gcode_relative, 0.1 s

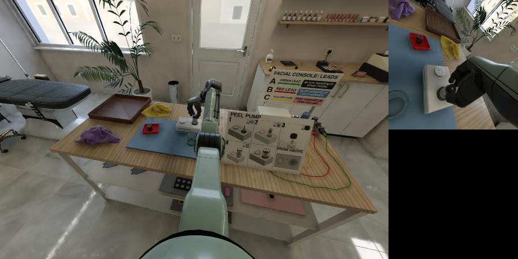R 874 33 145, 0 -1 -100, 72 69 -1, 29, tips 19 32 149, 30 81 150, 8 81 150, -13 48 79. Camera 114 4 691, 75 3 -66, 4 -100 0

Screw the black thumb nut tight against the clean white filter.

G91 G1 X0.0 Y0.0 Z0.0 A-0.2 B0.0 C0.8 S19.3
M100 (thumb) 0.0 1.0 0.0
M100 (index) 0.0 -1.4 0.0
M100 (middle) 0.0 -1.2 0.0
